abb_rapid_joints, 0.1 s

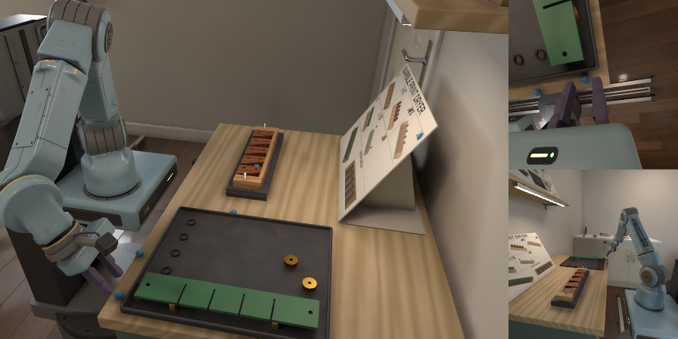R joints 52 33 -25 102 38 63 53, 329 -471 57, 50 2 -87, 2 -100 -1, 27. Torso joints 354. Base. Camera 655 -872 575, -16 84 -53, 98 20 2
MoveAbsJ [52.2,32.8,-24.9,101.9,38.4,63.4,52.6], vmax, fine, tool0;
g_MoveTo 27.1;
Set_torso [354.0];
Set_base [0.0,0.0,0.0];

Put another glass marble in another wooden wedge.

MoveAbsJ [52.5,33.4,-24.6,102.5,39.6,62.4,51.7], vmax, fine, tool0;
Set_base [0.0,-0.2,0.0];
